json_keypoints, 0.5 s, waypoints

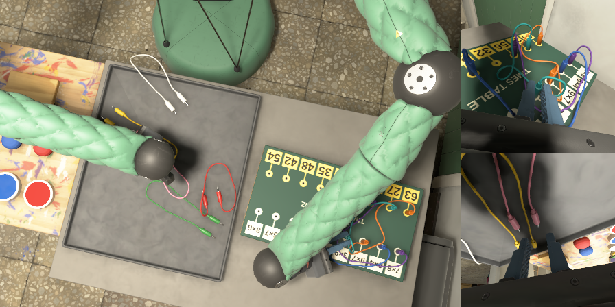R 644 -173 68, -27 -45 -85, 85 -52 1, 26. L 875 358 75, -28 87 -40, 95 31 1, 11. Base. Camera 801 86 1137, -13 0 -99, 0 100 0
{"right": {"points": [676.1, -119.0, 170.4, 624.4, -161.2, 68.1, 663.3, -185.0, 68.5]}, "left": {"points": [908.4, 253.1, 123.2, 889.5, 362.4, 74.9, 860.5, 352.9, 74.5]}, "base": [0.0, 0.0, 0.000]}

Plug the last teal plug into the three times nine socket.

{"right": {"points": [677.7, -118.2, 169.6, 626.0, -160.6, 67.5, 664.8, -184.4, 67.8]}, "left": {"points": [909.2, 253.0, 121.3, 885.7, 360.4, 72.3, 866.6, 354.3, 72.1]}, "base": [0.1, -0.1, -0.001]}
